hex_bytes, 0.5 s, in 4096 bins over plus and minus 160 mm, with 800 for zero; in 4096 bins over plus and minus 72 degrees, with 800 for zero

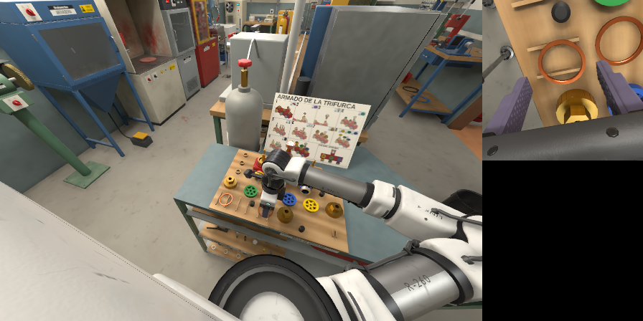R 97 545 293, 0 100 0, 31 0 95, 70. Base. Camera 606, 0 72 69, 100 0 0

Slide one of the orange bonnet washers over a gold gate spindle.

80E8068878048018685DE800800800
